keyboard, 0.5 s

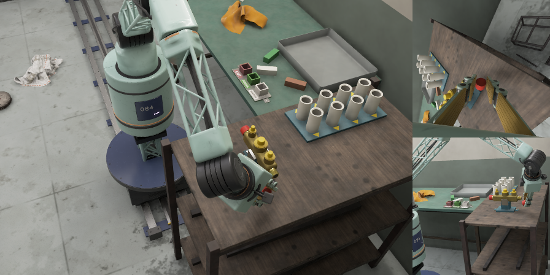R 177 947 644, 42 80 42, -57 59 -56, 31. Base. Camera 1035, 0 74 67, 100 0 0

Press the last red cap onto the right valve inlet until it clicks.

> d36 r5 w10 i19 q1 j6 x31
